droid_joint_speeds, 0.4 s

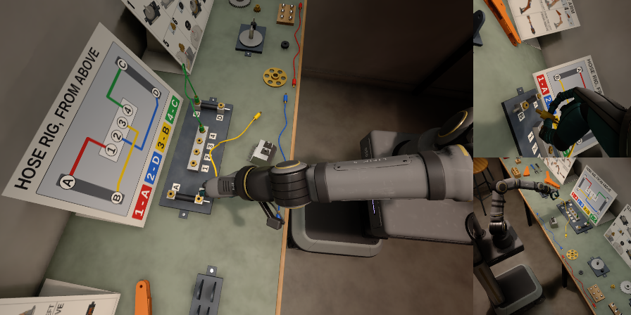R joints -58 37 -47 98 -5 14 16, 590 124 946, 18 -32 -93, 98 18 12, 2, tips 16 28 90, 19 48 92, 6 38 53. Torso joints 532. Base. Camera 538 267 1476, 2 -38 -92, -100 -9 1

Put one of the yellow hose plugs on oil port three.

[-0.10, 0.64, -0.51, -0.02, -0.34, -0.34, -0.07, 1.00, 0.000, 0.000, 0.000, 0.001, 0.000, 0.000, 0.000, 0.000, 0.000, 0.000, 0.000, 0.000, 0.000]
